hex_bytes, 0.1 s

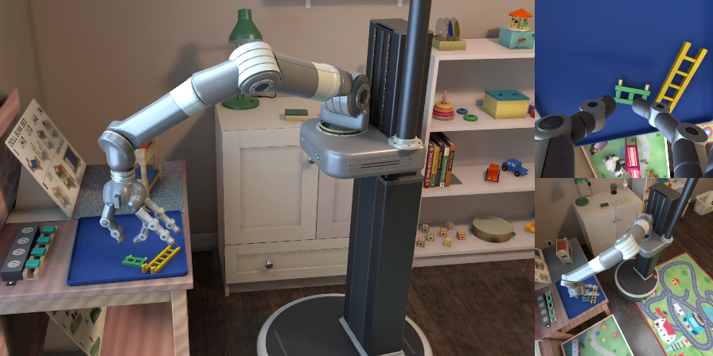R -364 857 1459, 0 100 1, 99 0 -11, 19, tips 0 -22 175, 30 125 157, 0 20 178, -30 125 157. Base. Camera 933, 0 42 91, 100 -1 0

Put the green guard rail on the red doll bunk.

7DA81084F8007F9874DF2800800800800800800800800800800800800800800800
